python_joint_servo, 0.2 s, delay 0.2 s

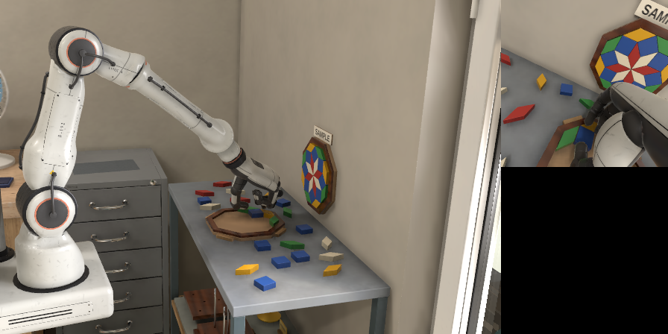R joints -6 8 121 7 15 5, 635 110 27, 3 23 -97, 99 -13 0, 20, tips 24 37 154, 25 96 157, 9 61 103, -14 57 89, -31 56 81. Torso joints 413. Base. Camera -21 -1311 618, 39 87 -28, 92 -40 3
arm.servo_j([-0.108, 0.132, 2.105, 0.118, 0.257, 0.089])
arm.gripper.move(0.020)
arm.move_thumb(0.024, 0.037, 0.154)
arm.move_index(0.025, 0.096, 0.157)
arm.move_middle(0.009, 0.061, 0.103)
arm.move_ring(-0.014, 0.057, 0.089)
arm.move_little(-0.031, 0.056, 0.081)
torso.move(0.413)
base.move(0.000, 0.000, 0.000)

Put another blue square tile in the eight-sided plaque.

arm.servo_j([-0.246, 0.064, 2.160, -0.219, 0.274, 0.488])
arm.gripper.move(0.023)
arm.move_thumb(0.024, 0.035, 0.154)
arm.move_index(0.024, 0.098, 0.157)
arm.move_middle(0.008, 0.062, 0.105)
arm.move_ring(-0.014, 0.057, 0.093)
arm.move_little(-0.030, 0.056, 0.084)
